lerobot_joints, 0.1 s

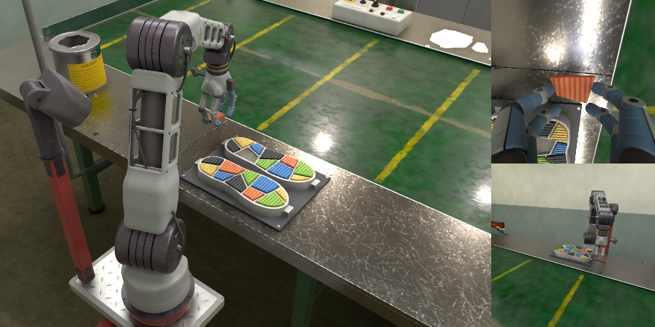R joints -22 14 102 0 64 16, 781 188 68, 0 1 -100, 100 10 0, 54, tips 18 -35 146, 18 36 147, -18 28 146, -18 -28 146. Torso joints 205. Camera -170 -614 879, 63 46 -62, 60 -80 2
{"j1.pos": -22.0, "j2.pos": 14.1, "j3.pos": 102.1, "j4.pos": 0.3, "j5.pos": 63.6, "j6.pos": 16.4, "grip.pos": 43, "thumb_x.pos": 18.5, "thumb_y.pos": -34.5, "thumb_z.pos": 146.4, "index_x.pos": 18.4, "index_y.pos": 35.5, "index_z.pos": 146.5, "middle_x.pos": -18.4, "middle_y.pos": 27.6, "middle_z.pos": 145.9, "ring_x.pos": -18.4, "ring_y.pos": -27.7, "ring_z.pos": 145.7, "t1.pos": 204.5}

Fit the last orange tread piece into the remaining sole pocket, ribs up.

{"j1.pos": -16.5, "j2.pos": 10.1, "j3.pos": 107.2, "j4.pos": -0.2, "j5.pos": 62.9, "j6.pos": -15.3, "grip.pos": 31, "thumb_x.pos": 18.5, "thumb_y.pos": -28.6, "thumb_z.pos": 145.4, "index_x.pos": 18.4, "index_y.pos": 26.9, "index_z.pos": 145.5, "middle_x.pos": -18.4, "middle_y.pos": 27.1, "middle_z.pos": 145.6, "ring_x.pos": -18.4, "ring_y.pos": -26.5, "ring_z.pos": 145.7, "t1.pos": 204.5}
